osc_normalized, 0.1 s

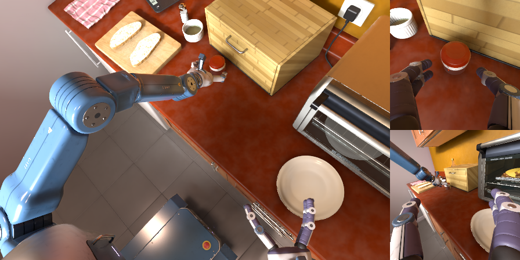R 527 -178 189, 66 75 -6, 75 -66 -10, 126, tips 0 -75 146, 12 74 147, -12 74 147. L 778 292 52, 73 22 -65, 28 -96 -1, 82, tips 0 49 146, 12 -50 147, -12 -50 147. Camera 431 -123 830, 15 35 -92, 69 -71 -15

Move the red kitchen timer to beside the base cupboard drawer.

[0.000, 0.000, 0.000, 0.000, 0.000, 0.000, -1.00, 0.000, 0.000, 0.000, 0.000, 0.000, 0.000, 0.000, 0.000, 0.000, 0.042, 0.012, -0.036, -0.001, 0.008, 0.000, -0.25, 0.000, 0.000, 0.000, 0.000, 0.000, 0.000, 0.000, 0.000, 0.000]
